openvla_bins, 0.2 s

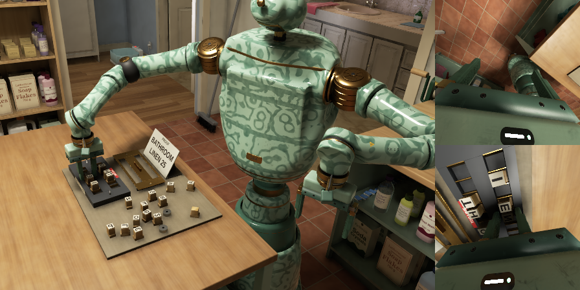R -438 99 1324, -5 87 49, -82 25 -51, 32. L 253 188 954, -4 87 49, -83 -31 47, 110. Base. Camera 799, 4 -87 -49

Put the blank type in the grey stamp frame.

129 117 121 128 128 128 74 128 128 128 128 128 128 255 128 128 128
